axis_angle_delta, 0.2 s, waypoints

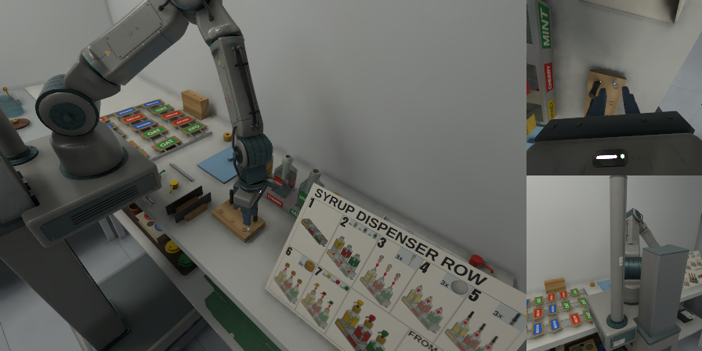R 283 -377 88, 0 1 -100, -94 -33 0, 29. Base. Camera -74 -706 648, 59 49 -64, 67 -74 6

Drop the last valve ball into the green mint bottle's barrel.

position: 0.0 0.1 -2.5; rotation: 0.03 0.04 1.00 0.9
base: 0.0 0.0 0.0
